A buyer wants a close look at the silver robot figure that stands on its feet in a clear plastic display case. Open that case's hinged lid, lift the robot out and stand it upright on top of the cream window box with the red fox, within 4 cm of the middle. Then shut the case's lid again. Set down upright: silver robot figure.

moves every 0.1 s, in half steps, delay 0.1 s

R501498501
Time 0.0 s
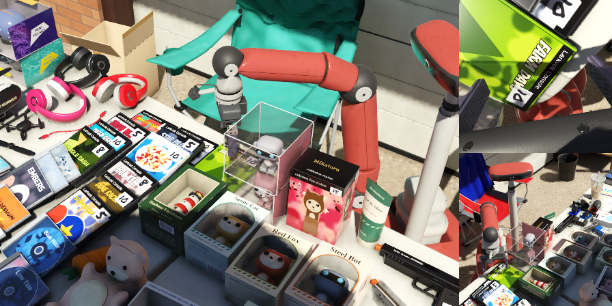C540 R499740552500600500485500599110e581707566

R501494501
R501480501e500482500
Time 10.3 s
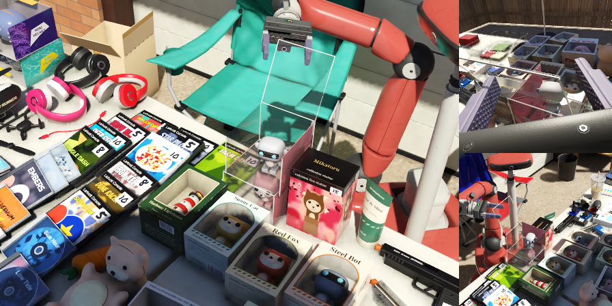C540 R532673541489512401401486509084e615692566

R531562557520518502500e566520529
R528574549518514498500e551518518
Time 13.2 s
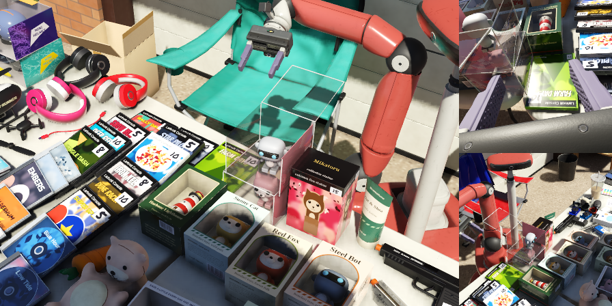C540 R514699569460540418410501545072e610691571

R452458446525524485500
R460464446522526485500
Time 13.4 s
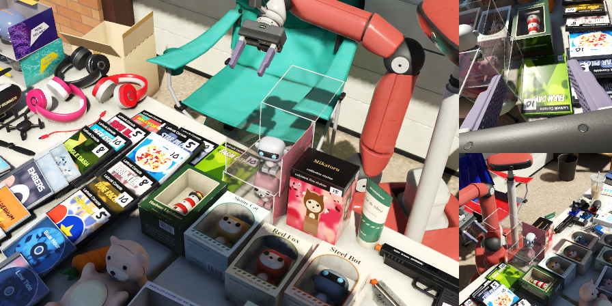C540 R508694563456551426414501552069e608690571

R474472448518528487500
R487480449515532487500
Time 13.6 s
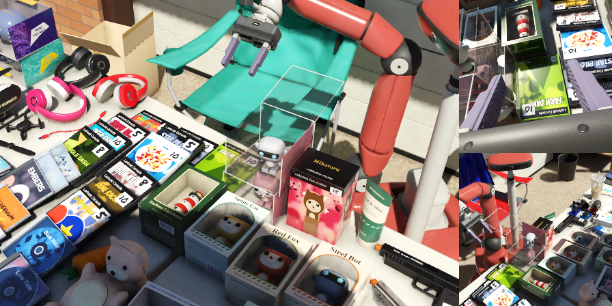C540 R503690557453559435420501560069e606690570

R500488450512534487500
R506492450510534487500
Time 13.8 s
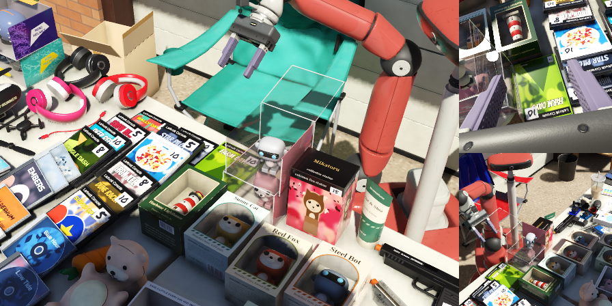C540 R501688552449566445427502569069e607690569

R507496452507534487500
R507496452508534486500
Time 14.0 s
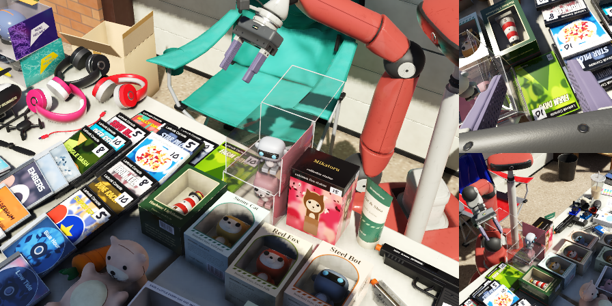C540 R502687546446570454437502578069e608690567

R509496453510534487500
R509496453508534488500
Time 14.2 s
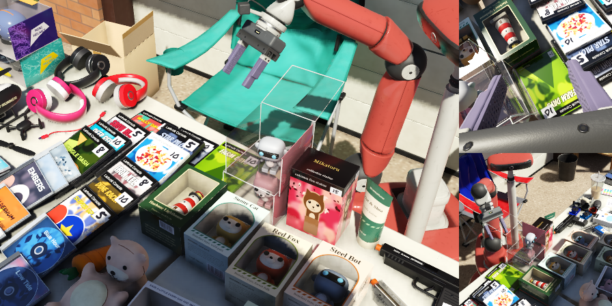C540 R503687541444575463447503585069e608690566

R513500454507534490500
R516504454505536491500
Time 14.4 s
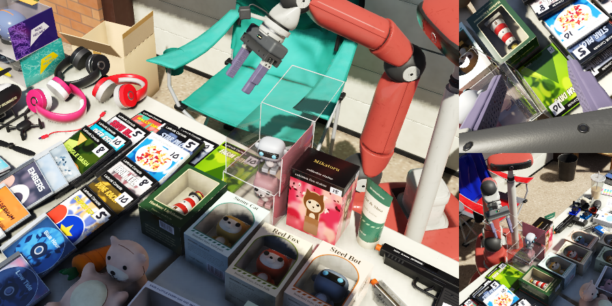C540 R504687535443578473459501591069e607690564

R520506453504536496500
R523510456503536500500
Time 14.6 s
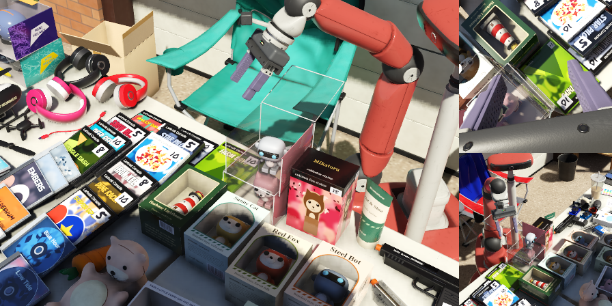C540 R505687530443580483472500596069e606690563

R526514458502538504500e512504478
R529518458500538506500e516504477
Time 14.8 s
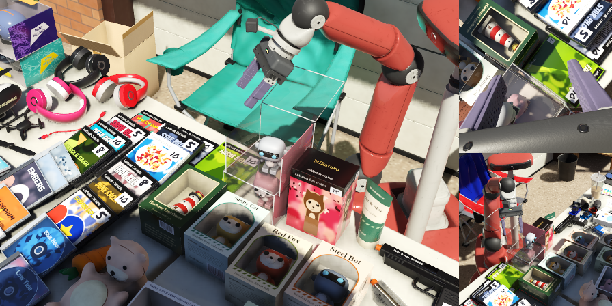C540 R508688525442581492485499599069e606690562

R531518458500538506500
R531518458499536507500
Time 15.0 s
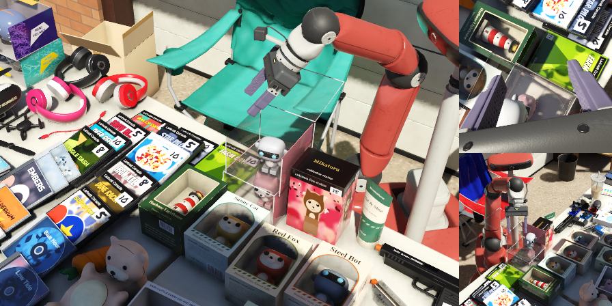C540 R511690520439579501500498600069e608691559

R530520460499536507500
R530520460500536506500
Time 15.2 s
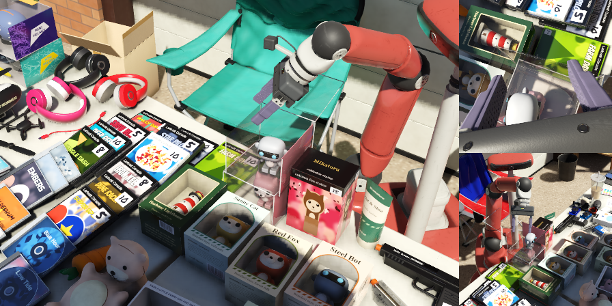C540 R514692515438578509513499599069e608691557

R526516464500532506500
R522514471500528506500e477500484
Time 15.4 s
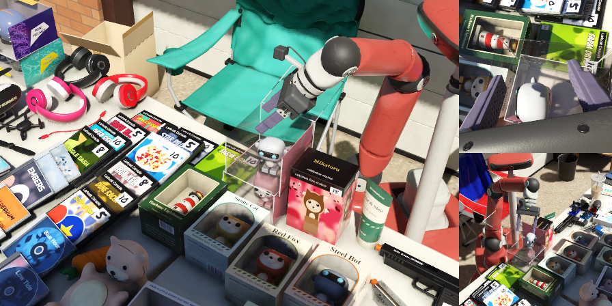C540 R517695510438576518527499596069e607691555

R515508484500516503500e487500488
Re494500497
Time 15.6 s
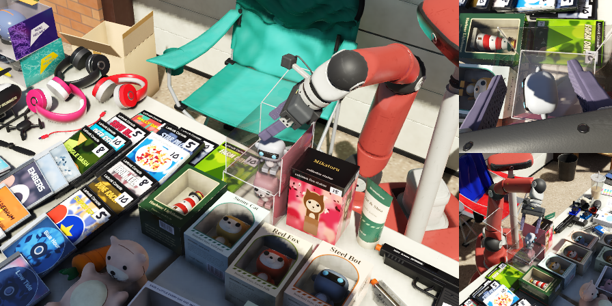C540 R520696507439575525537500593069e604691554

hold
hold
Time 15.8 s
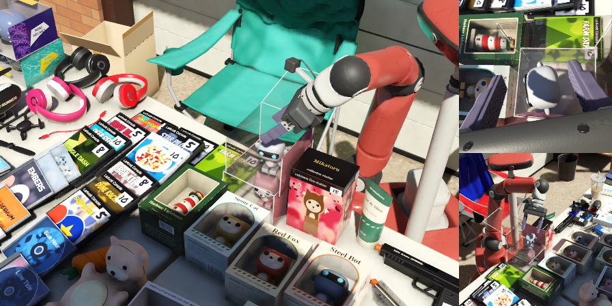C540 R520696506439575526539500592069e604691553

hold
hold
R502500504
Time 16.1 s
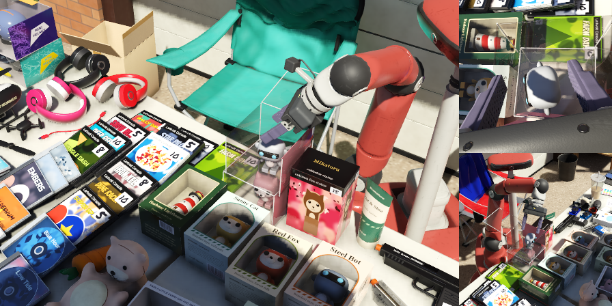C540 R520696506439575526539500592069e603691553

hold
R503498503
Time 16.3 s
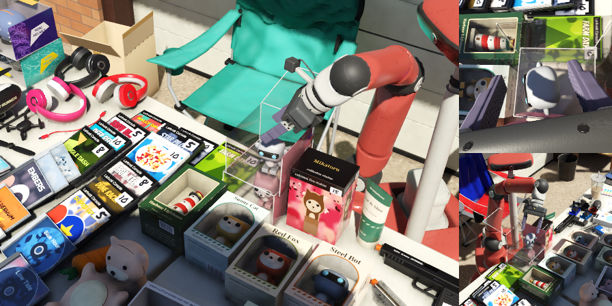C540 R521697506439575526539500592069e604691553

hold
hold
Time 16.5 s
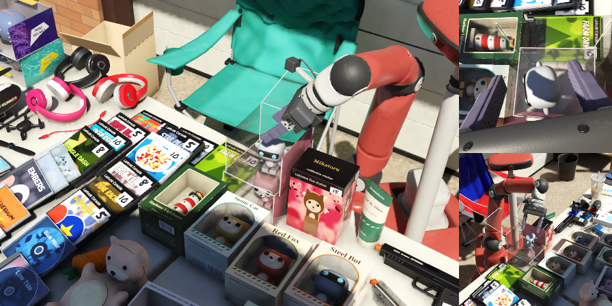C540 R521696506439575526539500592069e604691553

hold
R500518503497502494500
R502536504495504490500
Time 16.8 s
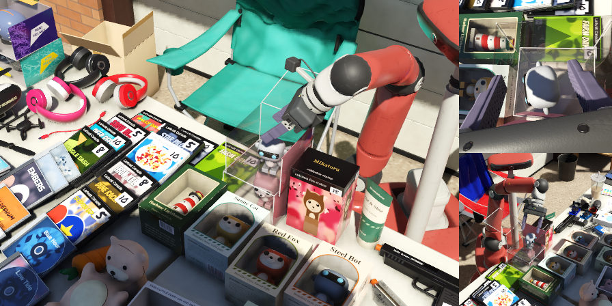C540 R521697506439575526539500592069e604691553

R500544506494504492500
R501546501496502493500
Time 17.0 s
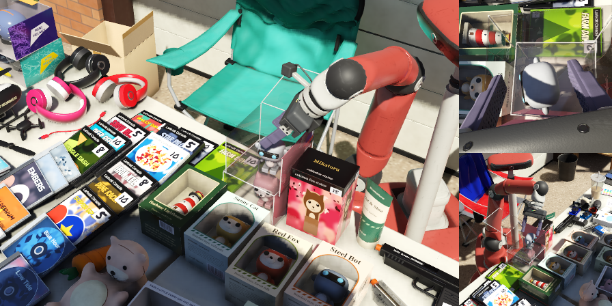C540 R521702506443578526541500591069e604691554

R501542501497500494500
R500536503498500496492
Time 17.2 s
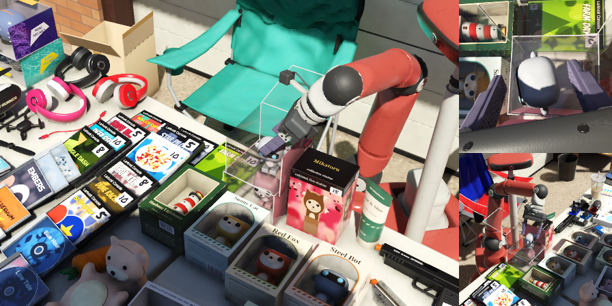C540 R521707506445580525541500591069e606691554

R503522503
R501512501
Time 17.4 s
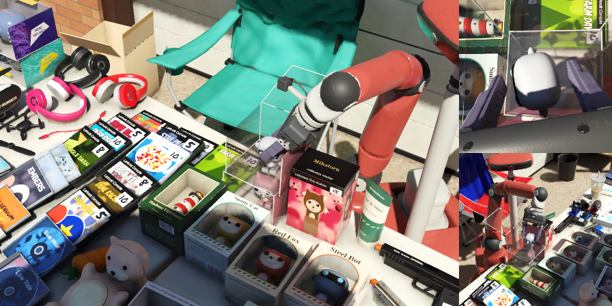C540 R521710506446580525541500591062e607691554

hold
hold
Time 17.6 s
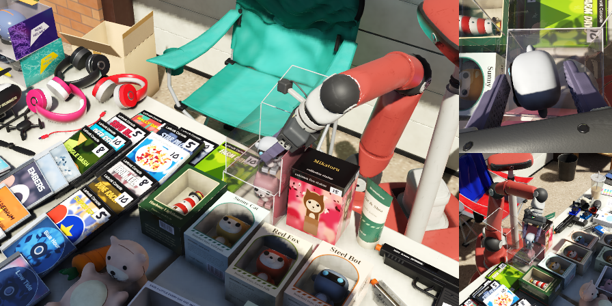C540 R521711506446580525541500591061e608691554

R500500503500500500483
hold
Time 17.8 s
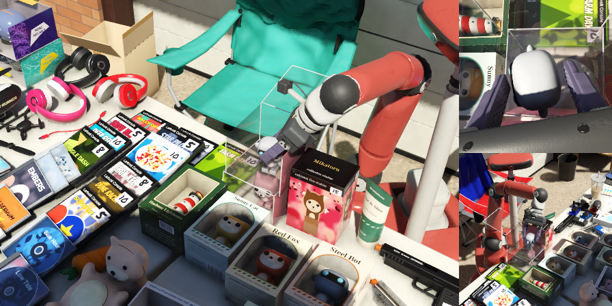C540 R521711506446580525541500591055e608691554

hold
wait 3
R499478504499498501500
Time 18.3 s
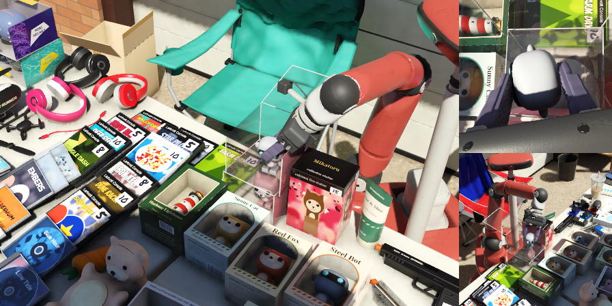C540 R521711506446580525541500591049e608691554

R497454506500496503500
R497434506502492507500
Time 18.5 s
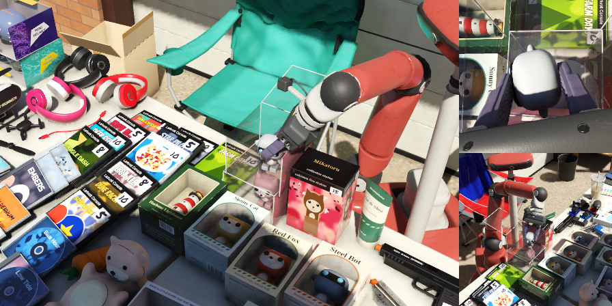C540 R521708507445580524540500592049e608691554

R496422502505488513500
R496410499506484517500
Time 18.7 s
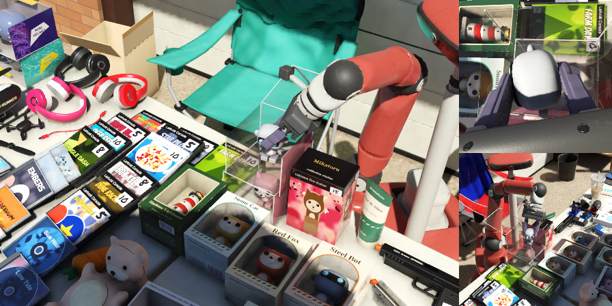C540 R520701507442578523537500593049e606691554

R493406496506480520500
R494412483505474521500
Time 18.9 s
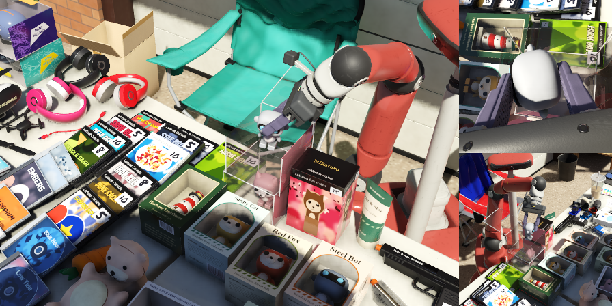C540 R520691506435574521531500595049e604691555

R495426465505472521500
R497456436502468516500e488502483
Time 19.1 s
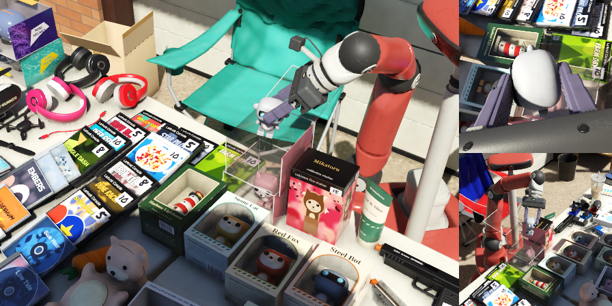C540 R519682504428568515521501598049e602690555

R496486414500464508500e502506469
R500502401502464507500e506508462
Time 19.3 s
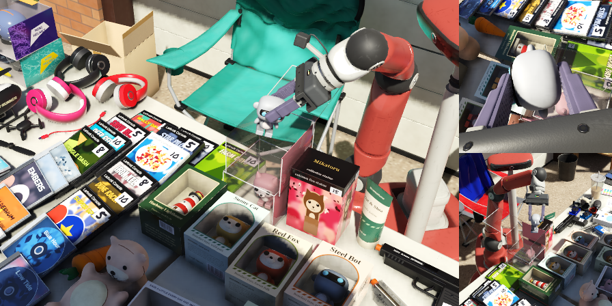C540 R519678496424565506509501600049e600691554

R500510404500464503500
R502528408500462500500
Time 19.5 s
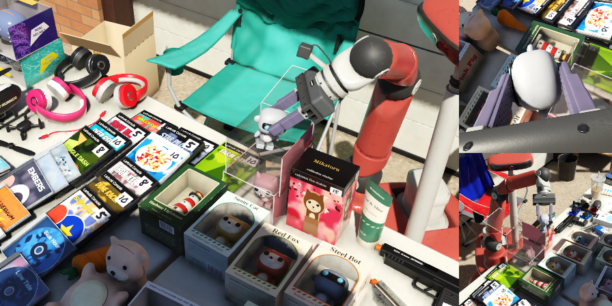C540 R519679485422563497495500600049e601691550

R502544416501462496500
R502560425503464491500
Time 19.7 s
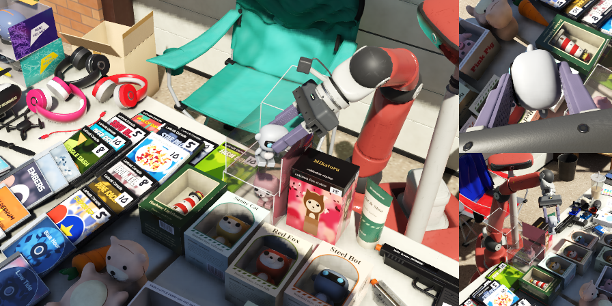C540 R519682475424563486481499598049e601692547

R502570431504466487500
R502576433505464486500
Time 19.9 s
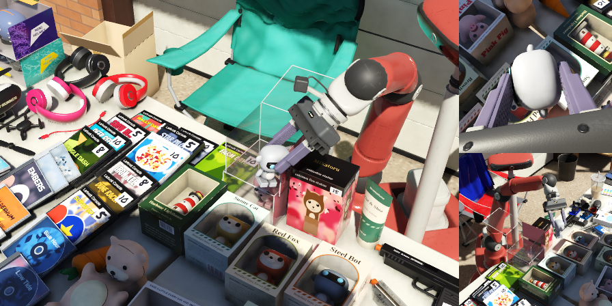C540 R519689467429566478469498595049e600692546

R502576436505464486500
R503574439505466486500
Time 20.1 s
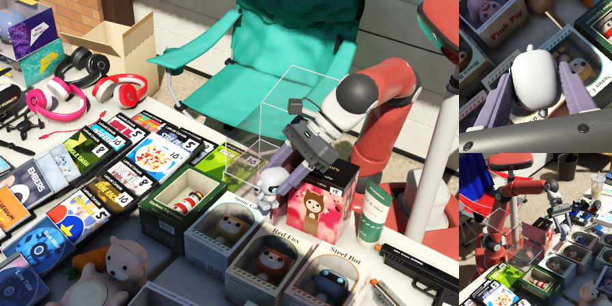C540 R519697460436571470457498590049e600693544

R506572445505468486500
R505564463507470484500
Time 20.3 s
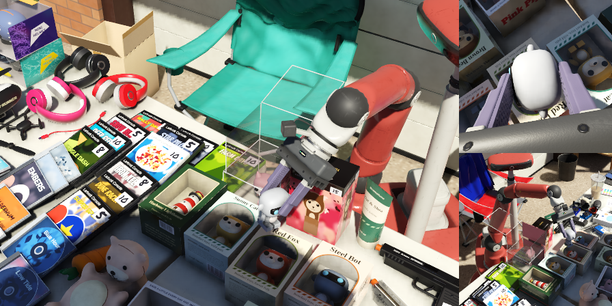C540 R519705453443575465446499584049e599693542

R504548487508476486500
R503526500
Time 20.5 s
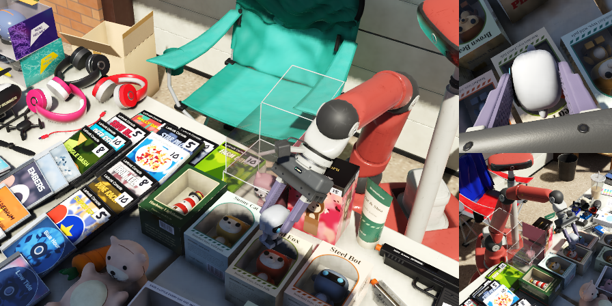C540 R519712449452579461437500578049e597694539

R503508503500496497500
hold
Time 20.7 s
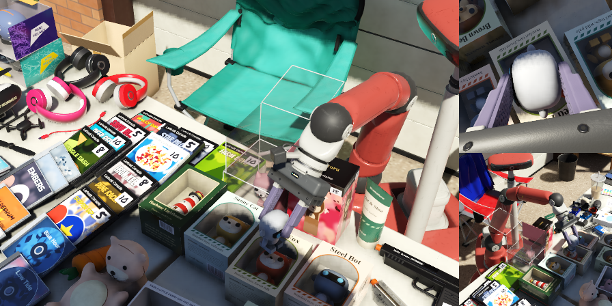C540 R519714449455580461435500576049e596694539

R501498501
R501500501
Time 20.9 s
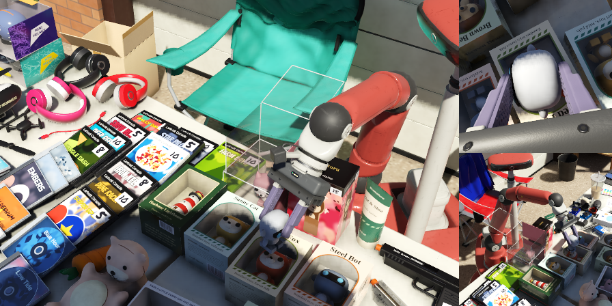C540 R519714449455580460434500575049e596694539

R501506501
R501512501e497500503
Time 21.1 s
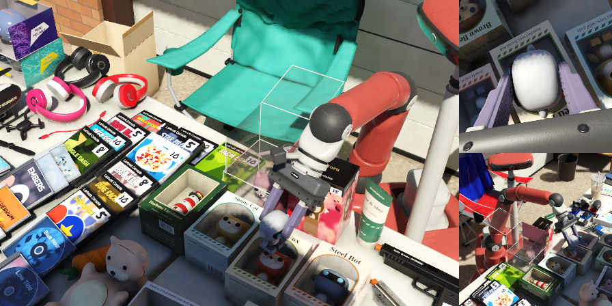C540 R519715449455580460434500575049e596694539

R501516501e497498503
R500514503501500499500e499498501
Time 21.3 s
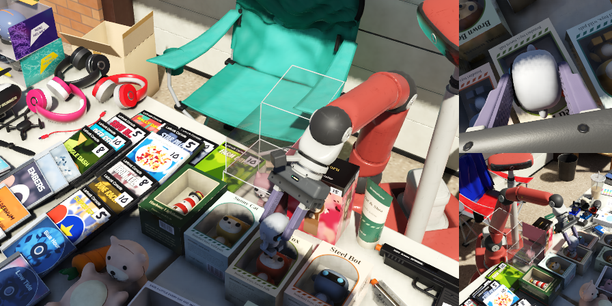C540 R519716449455580460434500575049e596694540

R503508503e500500497
R500502503500500500525
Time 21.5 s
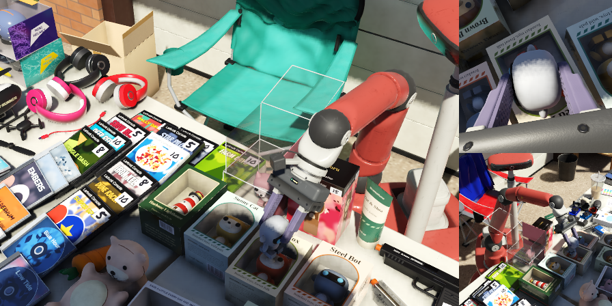C540 R519718449455580461434500575049e596693540

hold
hold
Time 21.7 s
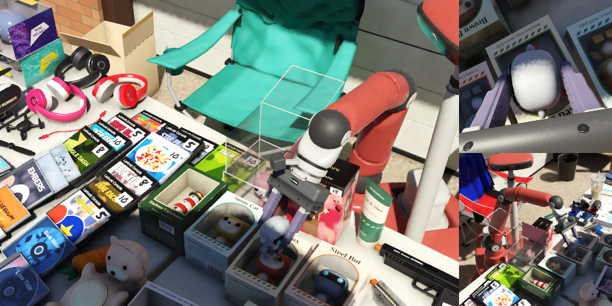C540 R519718449455580461434500575061e596694540

hold
hold
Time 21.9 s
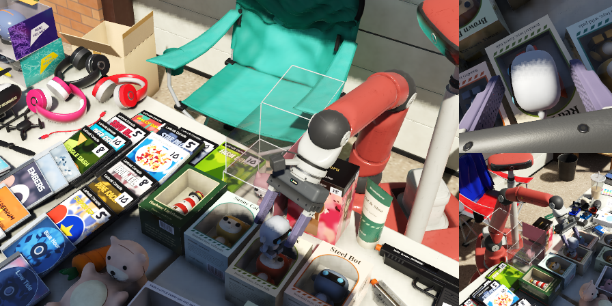C540 R519718449455580461434500575074e596694540

hold
hold
hold
R503498503
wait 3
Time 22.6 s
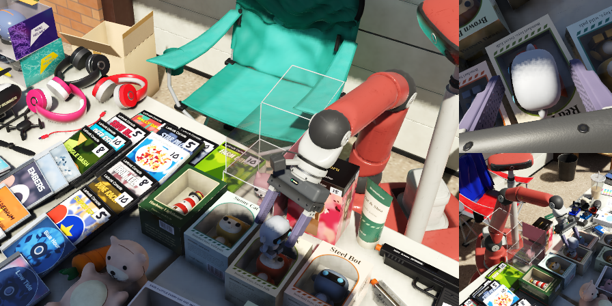C540 R519718449455580461434500575074e596694540

R509478508
R517456516499502501500
R522442523
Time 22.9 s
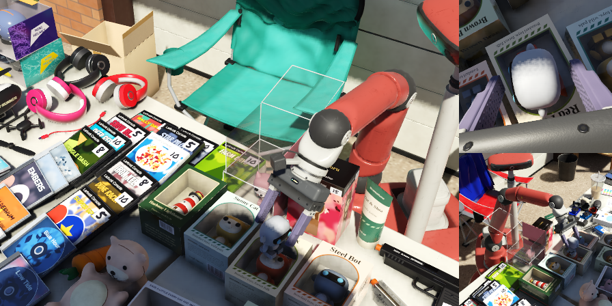C540 R520717450455580461434500575074e596693541

R522438529500500503505
R514434549501490501500
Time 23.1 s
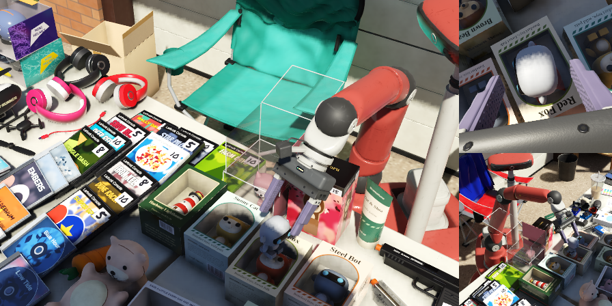C540 R522711452455580461435500576074e596693543

R505434568503476497510
R495436584504466496500
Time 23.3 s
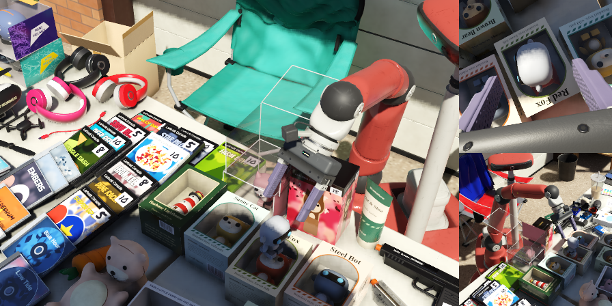C540 R524704456455580460433499574079e595692547

R493440587504464496505
R491442591504464496500
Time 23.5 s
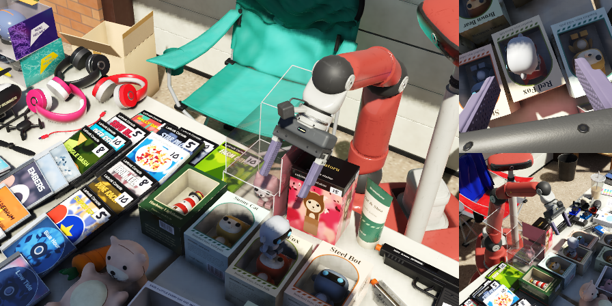C540 R524697465462581456424500565085e592691553

R488448594506464497500
R484460598501466499500
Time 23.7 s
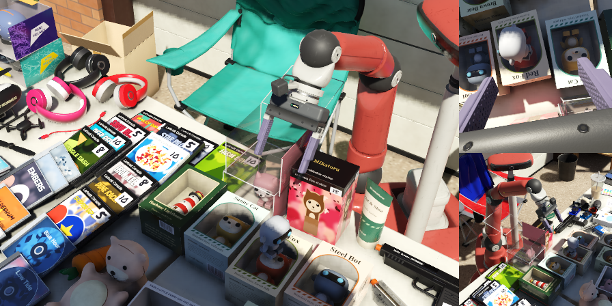C540 R523690475469582452416500554090e590690557

R479474601499470499500
R473486607497476500500
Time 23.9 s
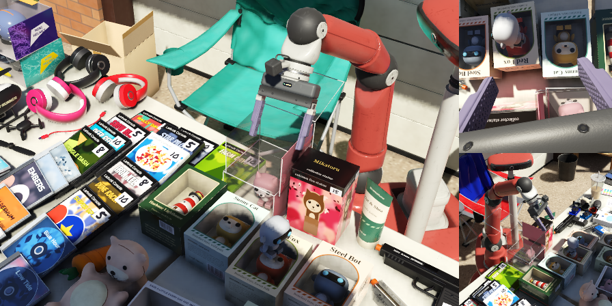C540 R521686485476583449410500543090e588690559

R470496604496480502503e488500563
R470500604493480502500e492502555
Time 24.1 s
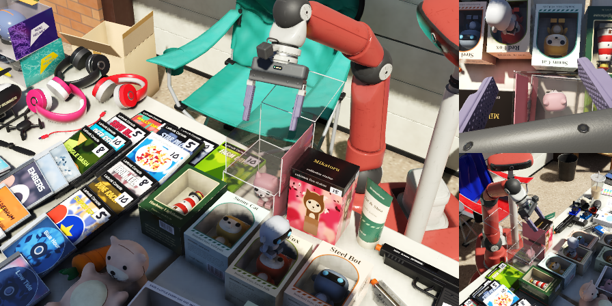C540 R518684496481582446406500534090e586690566

R470502604493480502500e493502543
R472502603493480502500e485504536
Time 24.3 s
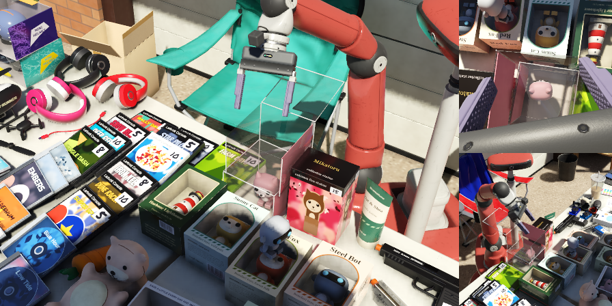C540 R514684508485581443404500527093e585690572

R472500603493482502500e473508543
R470498604494482500500e459514558
